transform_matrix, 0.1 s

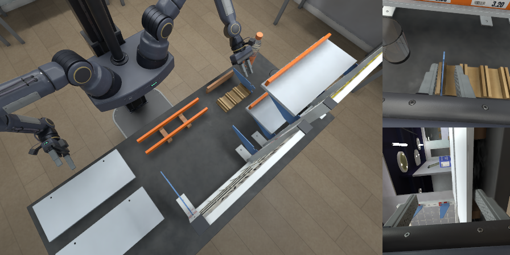R 275 -471 83, 100 0 -4, -4 0 -100, 94. L 440 474 126, 76 -1 -64, -1 -100 0, 26. Base. Camera 713 -170 912, -26 26 -93, 64 77 4
right matrix: -0.002 -0.039 0.999 0.275 -1.000 -0.001 -0.003 -0.471 0.001 -0.999 -0.039 0.083; gripper: 0.094
left matrix: 0.644 -0.010 0.765 0.440 -0.004 -1.000 -0.010 0.474 0.765 0.003 -0.644 0.126; gripper: 0.026
base: 0.000 0.000 0.000

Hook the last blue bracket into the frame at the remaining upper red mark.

right matrix: -0.003 -0.039 0.999 0.275 -1.000 -0.001 -0.003 -0.472 0.001 -0.999 -0.039 0.083
left matrix: 0.644 -0.008 0.765 0.426 -0.003 -1.000 -0.007 0.479 0.765 0.002 -0.644 0.114
